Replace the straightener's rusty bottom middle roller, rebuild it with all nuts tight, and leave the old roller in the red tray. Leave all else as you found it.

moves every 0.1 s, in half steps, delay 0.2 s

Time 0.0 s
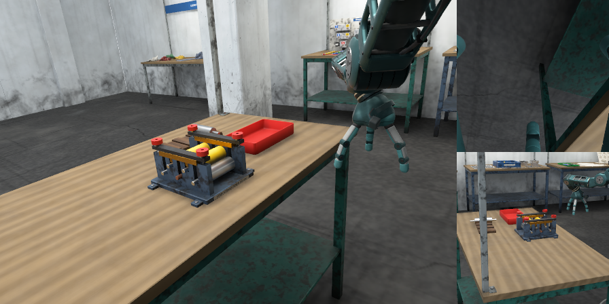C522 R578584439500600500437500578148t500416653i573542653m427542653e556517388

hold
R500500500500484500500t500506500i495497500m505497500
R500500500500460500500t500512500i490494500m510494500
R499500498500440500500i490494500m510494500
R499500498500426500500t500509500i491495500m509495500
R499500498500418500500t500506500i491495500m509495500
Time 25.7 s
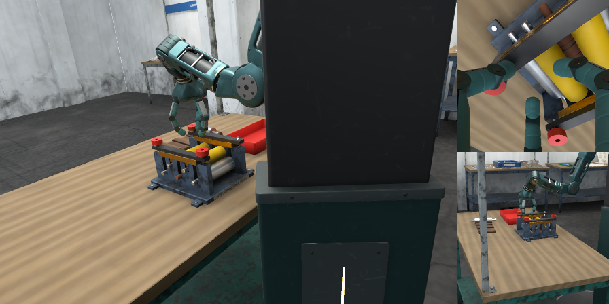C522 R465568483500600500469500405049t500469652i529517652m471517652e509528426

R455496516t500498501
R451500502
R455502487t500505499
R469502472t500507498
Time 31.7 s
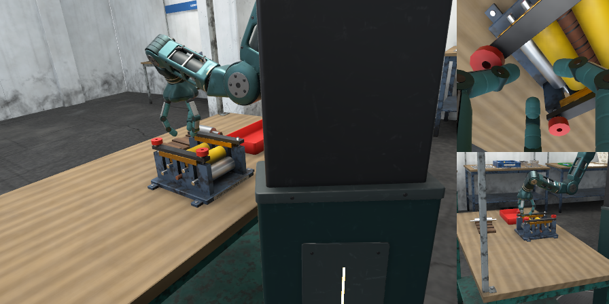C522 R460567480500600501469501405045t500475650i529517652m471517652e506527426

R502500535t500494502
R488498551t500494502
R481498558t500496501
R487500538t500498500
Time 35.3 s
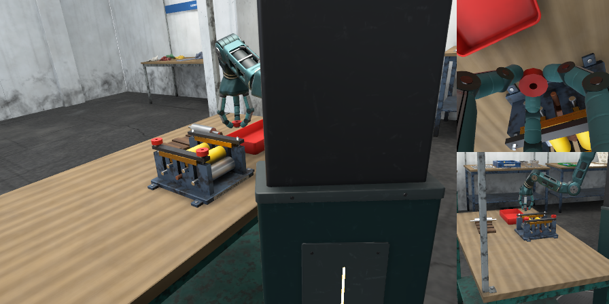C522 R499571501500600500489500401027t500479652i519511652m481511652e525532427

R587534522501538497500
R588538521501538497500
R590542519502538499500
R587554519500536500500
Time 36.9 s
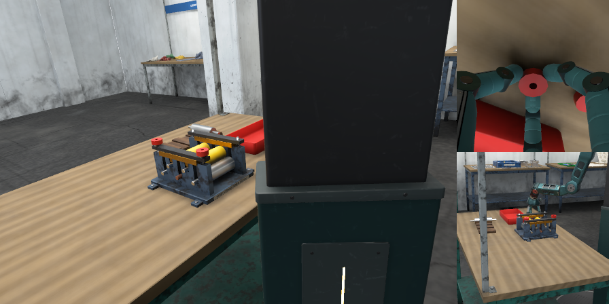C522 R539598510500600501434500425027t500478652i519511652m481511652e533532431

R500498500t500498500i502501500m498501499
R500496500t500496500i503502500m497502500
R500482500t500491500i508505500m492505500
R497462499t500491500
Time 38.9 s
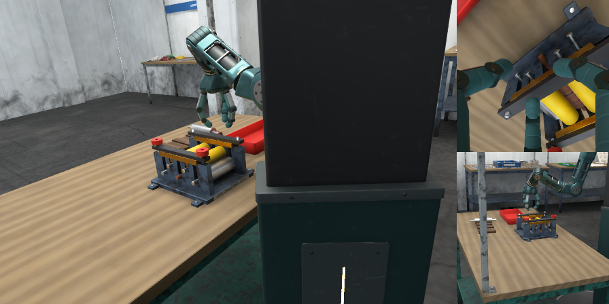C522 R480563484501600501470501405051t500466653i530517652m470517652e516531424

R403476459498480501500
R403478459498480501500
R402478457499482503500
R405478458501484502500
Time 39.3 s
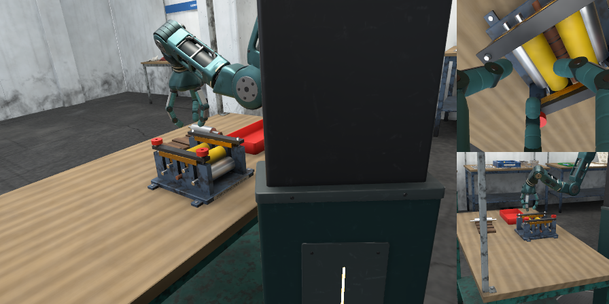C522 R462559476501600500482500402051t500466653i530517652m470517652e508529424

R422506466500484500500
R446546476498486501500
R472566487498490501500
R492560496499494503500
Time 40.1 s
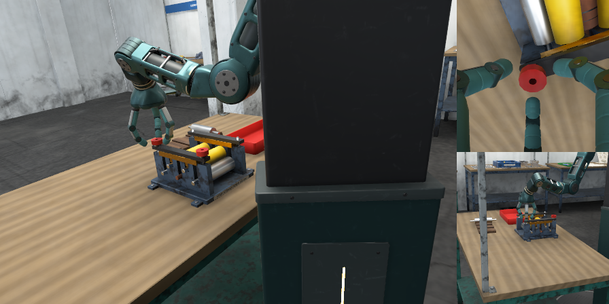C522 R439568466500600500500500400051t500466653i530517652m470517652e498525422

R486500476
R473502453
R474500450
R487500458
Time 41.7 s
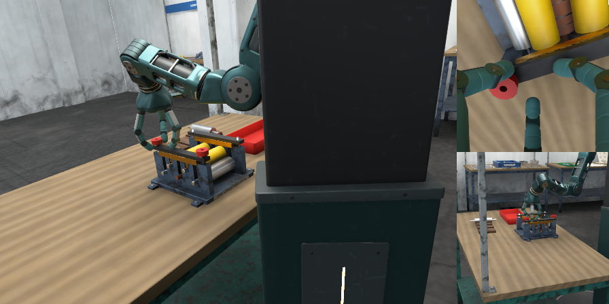C522 R444568460501600500499500400051t500466652i530517652m470517652e502528419

R463502474t500505499
R480502463t500507499
R504500463t500508499
R527500468t500509498
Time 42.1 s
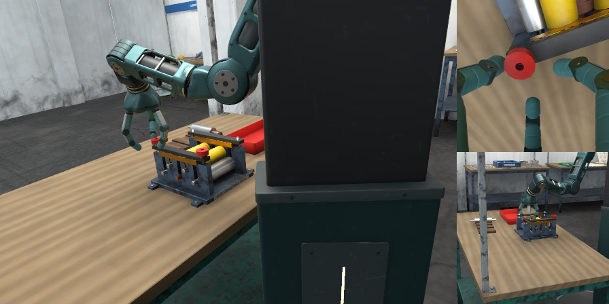C522 R435568459500600500499500400056t500459654i530517652m470517652e495524419

R544500480t500508498
R558502493t500507498
R554500512t500499500
R541500526t500495502
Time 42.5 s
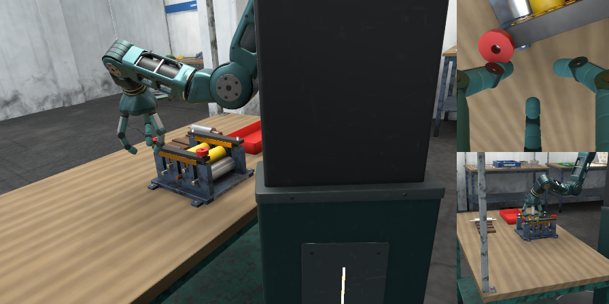C522 R438568453500600500501500400047t500472651i530517652m470517652e501527416

R516502535t500493502
R493504533t500493502
R473502525
R462498516t500495501
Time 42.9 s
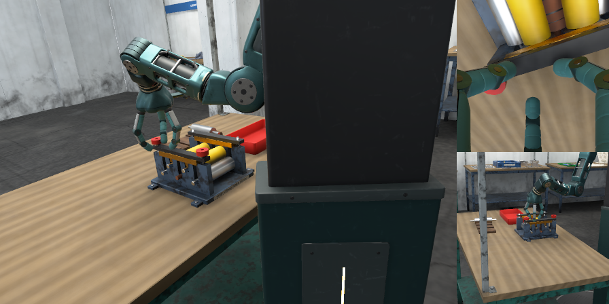C522 R445568458500600500500500400049t500469652i530517652m470517652e503528418

R452498501
R452500486
R462500472t500505499
R481500465t500507499
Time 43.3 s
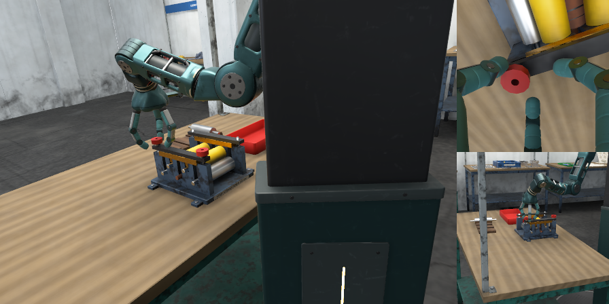C522 R440568461500600500499500400055t500460653i530517652m470517652e498526420

R504500463t500509498
R525500469t500510498
R543500478t500510498
R558500493t500506499
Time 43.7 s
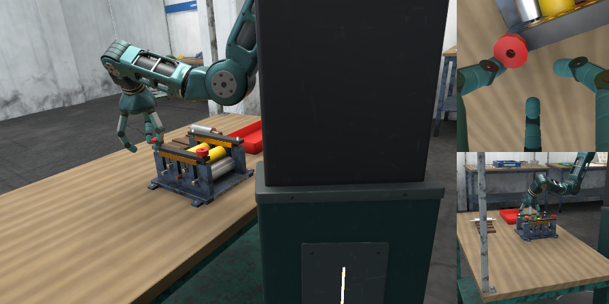C522 R434567456500600500500500400055t500460653i530517652m470517652e496525418

R555500511t500499501
R541502526t500494502
R515504533t500493502
R492504532t500493501
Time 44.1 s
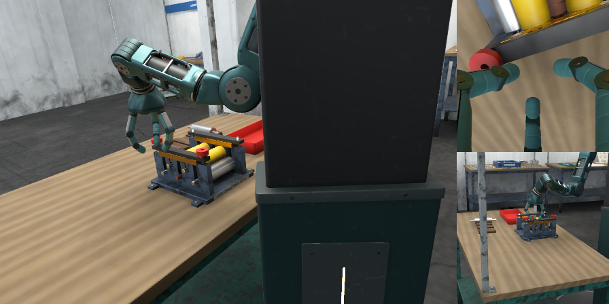C522 R442567454500600500500500400046t500474650i530517652m470517652e503528416

R473500525t500495501
R462498516t500495501
R451496502t500497501
R452500486
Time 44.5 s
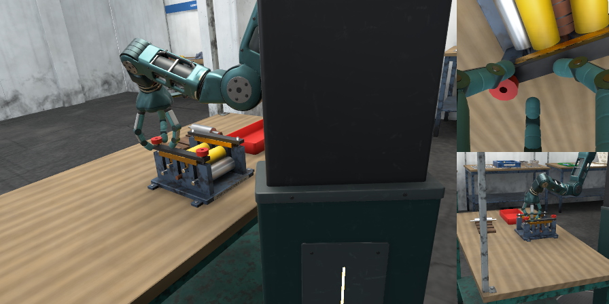C522 R444568460501600500499500400051t500467652i530517652m470517652e502527419

R462502472t500505499
R481502465t500507498
R504498463t500508498
R526498466t500509498
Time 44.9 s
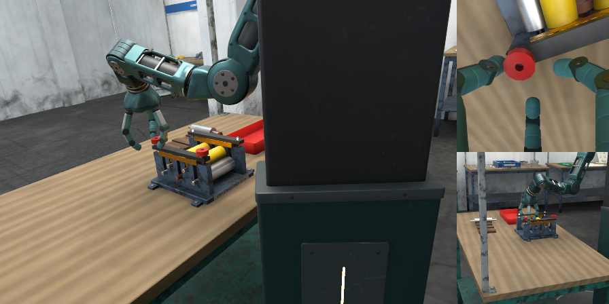C522 R435568459500600500499500400056t500460654i530517652m470517652e495524419

R543500478t500509498
R558500493t500507498
R555500511
R543502524t500495502
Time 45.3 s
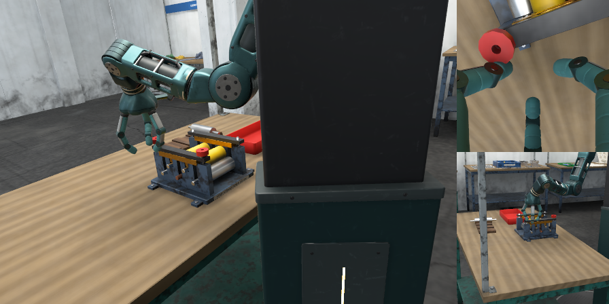C522 R437567453500600500501500400047t500473650i530517652m470517652e501527416

R518502534t500493503
R493502533t500493503
R473502525
R465500516t500495501
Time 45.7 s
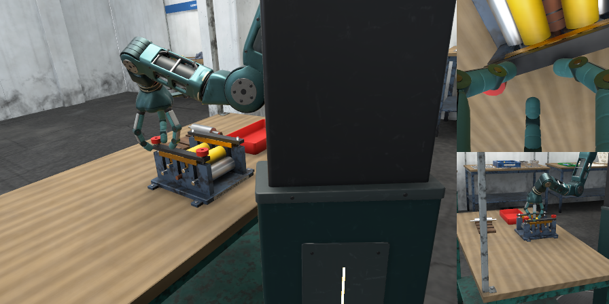C522 R445567457500600500500500400049t500470651i530517652m470517652e504529417

R468498507
R482500498
Rt500503499
Rt500504499
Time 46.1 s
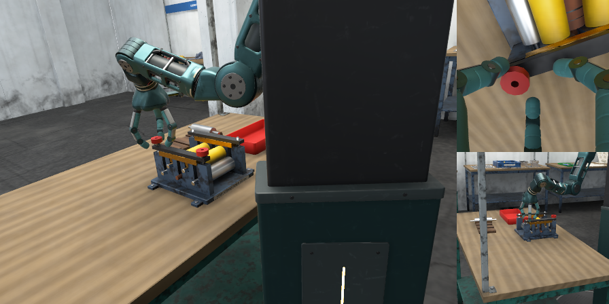C522 R440567462500600500499500400054t500462653i530517652m470517652e499526420

R498500497t500506499
hold
R496500493t500507498
R481500489t500508498
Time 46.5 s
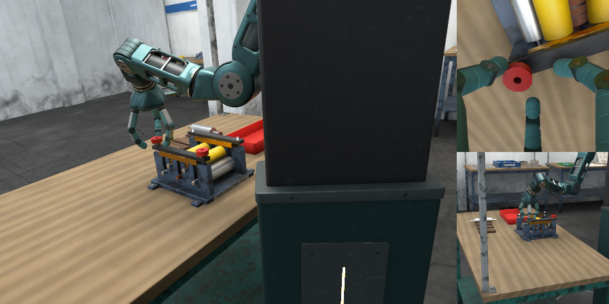C522 R440567462500600500499500400055t500461653i530517652m470517652e499526420

R468500481
R468500471t500510498
R482500462t500511498
R505500461
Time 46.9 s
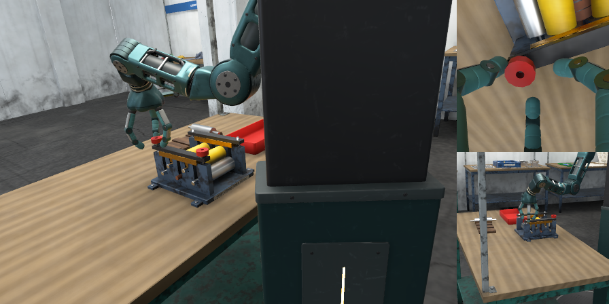C522 R437567461500600500499500400055t500461653i530517652m470517652e497525420

R526500466t500509498
R543500478t500506498
R552500494t500501499
R544502512t500497501
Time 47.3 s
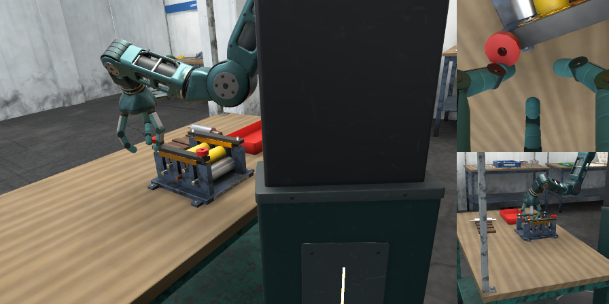C522 R435567454500600500500500400048t500471651i530517652m470517652e497525417

R530502523t500494502
R510502529t500493502
R494502531t500493502
R478500524t500494501
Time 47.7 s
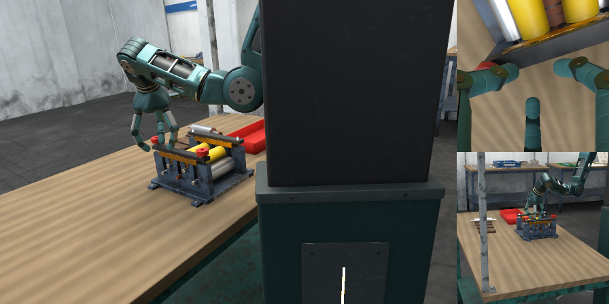C522 R444567456500600500500500400047t500472651i530517652m470517652e503528417

R465498519t500495501
R469500526
R482500534
R495498525t500502500
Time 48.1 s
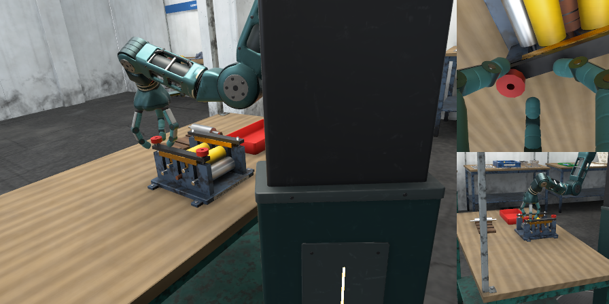C522 R442567461500600500499500400054t500462653i530517652m470517652e500526420

Rt500502500
R503500501
hold
R500500500t500503500i498499500m502499500
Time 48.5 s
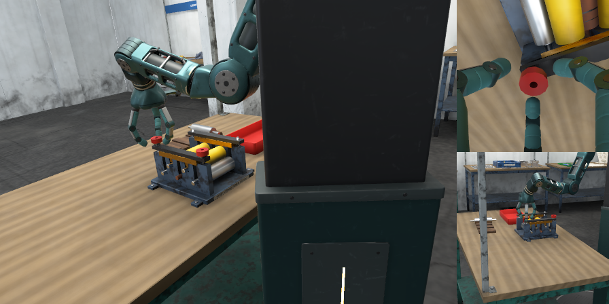C522 R439567466500600500500500400052t500464653i530517652m470517652e498525422

Rt500509500i493496500m507496500
Rt500513500i490494500m510494500
Rt500513500i490494500m510494500
Rt500502499i498499499m502499499
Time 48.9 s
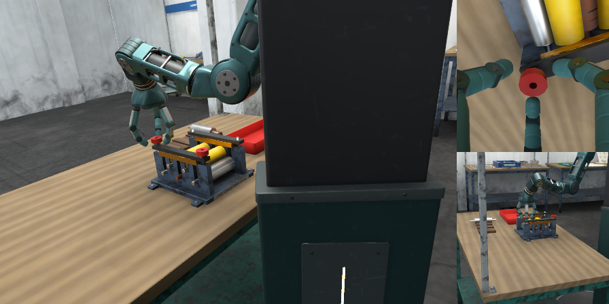C522 R439567466500600500500500400047t500468653i528516652m472516652e498525422

Rt500505498i494496498m507496498
Rt500509496i489494495m511494495
Rt500512496i486492494m514492494
R500500500500496500500t500510496
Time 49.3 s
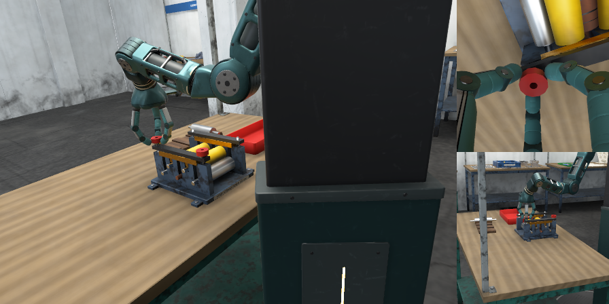C522 R439567466500600500500500400030t500477652i521512652m479512652e498525422

R500500500500474500500
R500500500500450500500
R502498499500438500500
R502498499500436500500
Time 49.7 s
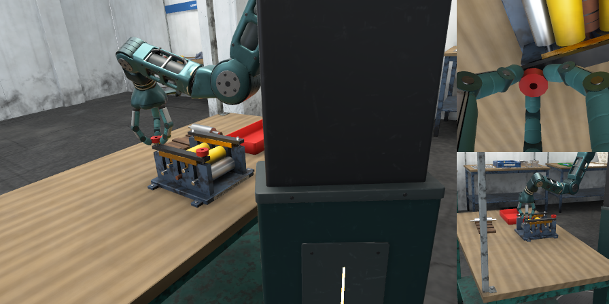C522 R439567466500600500507500400026t500479652i519511651m481511652e499525422

R500498500500434500500
R502496499500440500500
R504476495501462502500
R508458487
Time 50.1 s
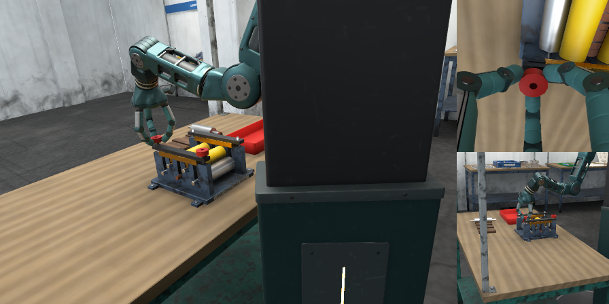C522 R439567466501600500550500413026t500479652i519511651m481511652e504528422

R526462456498502501500
R544478422497506499500
R554492404499508498500
R556498400500508500500
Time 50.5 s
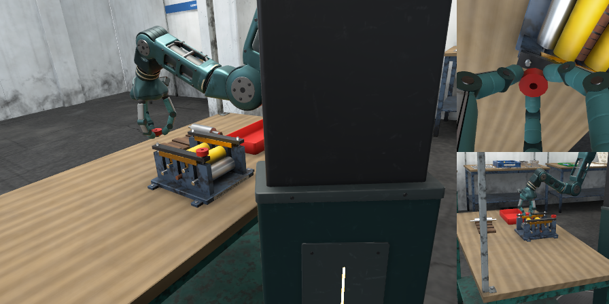C522 R441561462500600500563501423026t500479652i519511651m481511652e507529420

R556502400500510500500
R555508403499510498500
R552526408499510498500
R549546415499510498500
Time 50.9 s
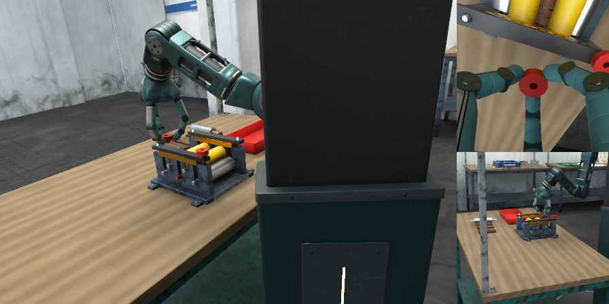C522 R453560442499600501559501419026t500479652i519511651m481511652e519534410

R543562421499510498500
R540572427499510498500
R538580431497508499500
R535584438498508501500
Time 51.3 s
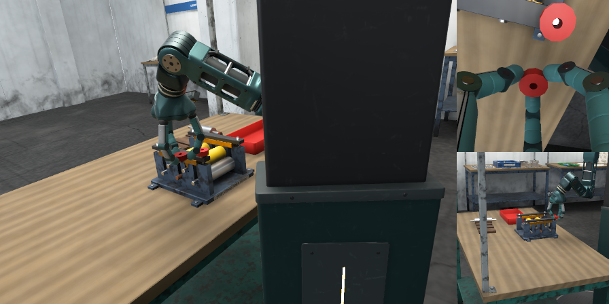C522 R464570422500600501552501415026t500479652i519511651m481511652e536536405

R524592457500508500500
R515598476500508500500
R506580491
R501554497
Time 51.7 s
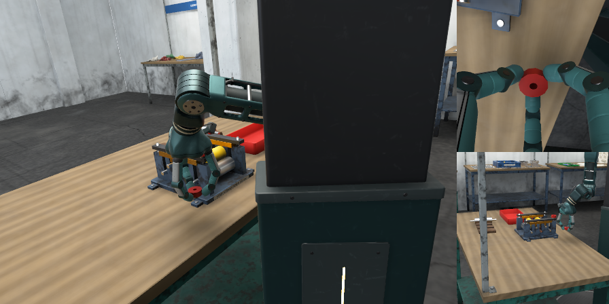C522 R470585412500600501548501412026t500479652i519511651m481511652e543535406

R500526500
R500508500
hold
hold
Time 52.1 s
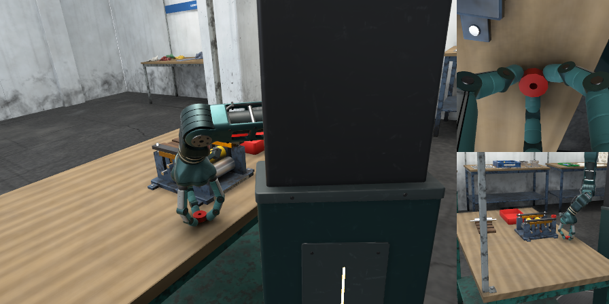C522 R470598410500600501546500411026t500479652i519511651m481511652e543535406

Rt500507497i491495496m509495496
Rt500502499i497498499m503498499
Rt500499500i501500500m499500500
Rt500499500i501501500m499501500
R500498500t500498500i501501500m498501500
R500492500t500498500i502501500m498501500
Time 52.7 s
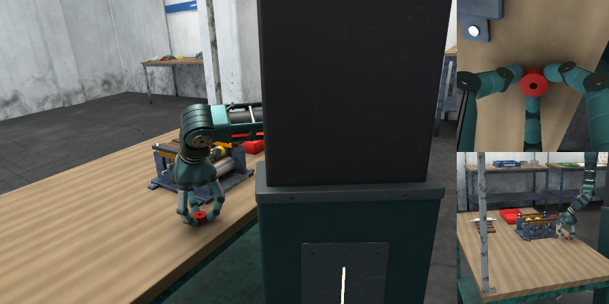C522 R470598410500600500546500411029t500478652i520512652m480512652e544535406

R500474500t500493500i505503500m495503500
R501452502500502500500t500490500i509505500m492505500
R502426513500506500500t500491500i507504500
R503408527499512498500
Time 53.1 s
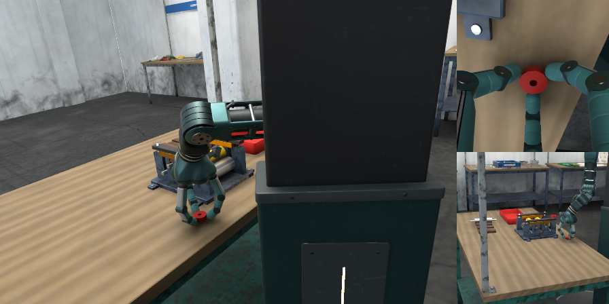C522 R470596410500600500546500411034t500475652i522513652m478513652e544535406

R503398534499518498500
R503396537500520500500i501501500
R503396541500520500500
R505402547502520499500
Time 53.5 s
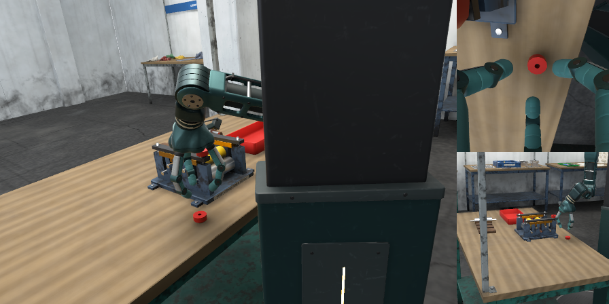C522 R471578415500600500539500408050t500466652i529517652m471517652e542535406

R507422568501522497500
R509452585501522497500
R508502577500520500500
R507544553500516500500
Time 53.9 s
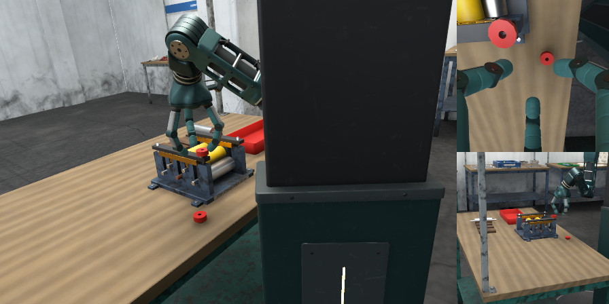C522 R472558425500600500525500403051t500466652i530517652m471517652e532536405

R505562526502510499500
R502556506
R501534497503502501500
hold
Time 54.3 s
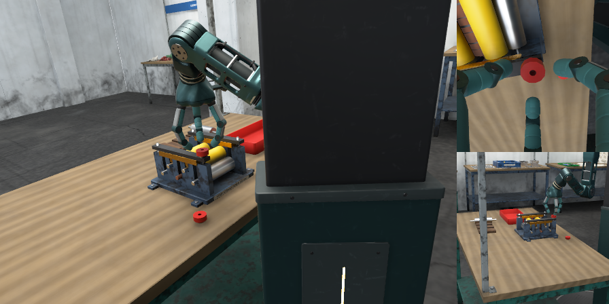C522 R474563437500600499513499401051t500466652i530517652m471517652e533536406

hold
hold
R488502474
R478502450
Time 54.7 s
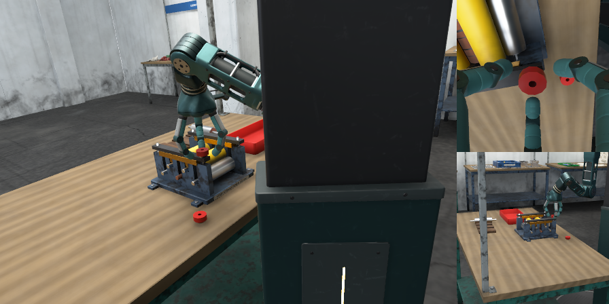C522 R474568437500600500512500401051t500466652i530517652m471517652e535536405

R481500446
R490500456
R508502466t500506499
R528500474t500508499
